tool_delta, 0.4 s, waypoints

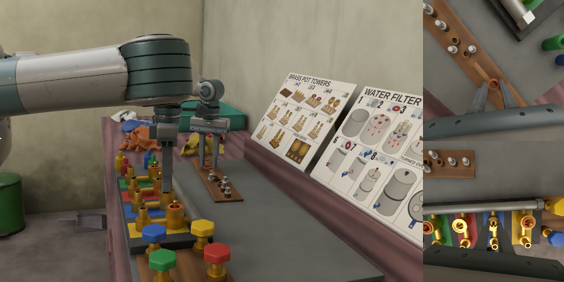R -100 357 924, 0 100 0, 9 0 -100, 20. L 5 414 1285, 0 100 0, -96 0 29, 33. Base. Camera 1277, 1 25 97, 100 -4 0

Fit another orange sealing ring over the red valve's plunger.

R501504483500500500500 L511502476500500501497 B500500500
